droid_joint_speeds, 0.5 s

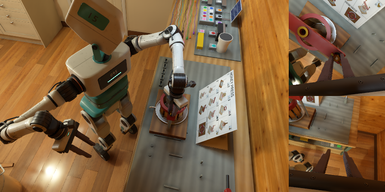R joints 133 92 -91 121 -69 96 3, 369 -354 323, 42 27 -87, 55 -84 0, 44. L joints 126 14 -116 74 -52 87 126, 503 79 269, -1 1 -100, 97 -25 -1, 24. Torso joints 397. Base. Camera 765 -428 1178, -39 43 -81, 74 67 0

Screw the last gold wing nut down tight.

[0.00, 0.00, 0.00, 0.00, 0.00, 0.00, 0.00, 0.65, -0.01, 0.00, 0.01, 0.00, -0.01, 0.01, -0.06, 1.00, 0.000, 0.000, 0.000, 0.000]
